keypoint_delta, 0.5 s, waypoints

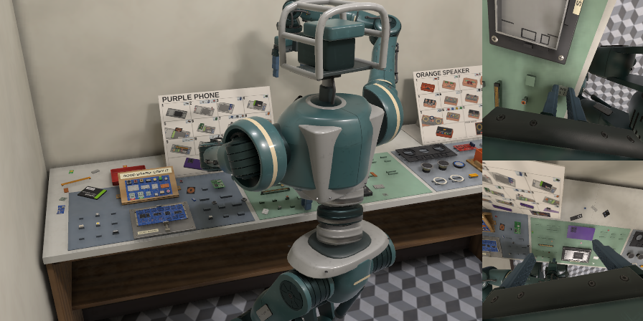R 169 576 1700, 0 100 0, 81 0 58, 110. L 219 937 1419, 0 100 0, 31 1 -95, 17. Base. Camera 953, 0 48 88, 100 -1 0

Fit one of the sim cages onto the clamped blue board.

L462464493494500504506500498 B500500500
